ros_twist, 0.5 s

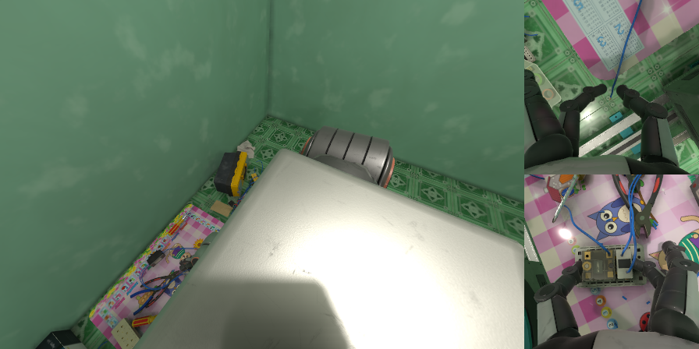R 408 -3 295, 24 57 -78, 92 -39 0, 65, tips 0 -48 145, 23 78 145, 0 34 145, -23 81 143. L 282 318 270, 34 -25 -90, -60 -80 0, 13, tips 0 16 145, 23 -103 129, 0 -15 147, -23 -103 129. Base. Camera 86 -63 1207, 30 -51 -80, -86 -51 0

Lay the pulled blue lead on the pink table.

right_twist: {linear: {x: 0.000, y: 0.000, z: 0.000}, angular: {x: 0.00, y: 0.00, z: 0.00}}
right_gripper: {position: 0.050}
right_thumb: {thumb_x: 0.000, thumb_y: 0.000, thumb_z: 0.000}
right_index: {index_x: 0.000, index_y: 0.000, index_z: 0.000}
right_middle: {middle_x: 0.000, middle_y: 0.000, middle_z: 0.000}
right_ring: {ring_x: 0.000, ring_y: 0.000, ring_z: 0.000}
left_twist: {linear: {x: -0.001, y: 0.000, z: -0.001}, angular: {x: 0.00, y: 0.00, z: 0.00}}
left_gripper: {position: 0.000}
left_thumb: {thumb_x: 0.000, thumb_y: -0.017, thumb_z: 0.000}
left_index: {index_x: 0.000, index_y: 0.000, index_z: 0.000}
left_middle: {middle_x: 0.000, middle_y: 0.015, middle_z: 0.000}
left_ring: {ring_x: 0.000, ring_y: 0.000, ring_z: 0.000}
cmd_vel: {linear: {x: 0.000, y: 0.000}, angular: {z: 0.000}}
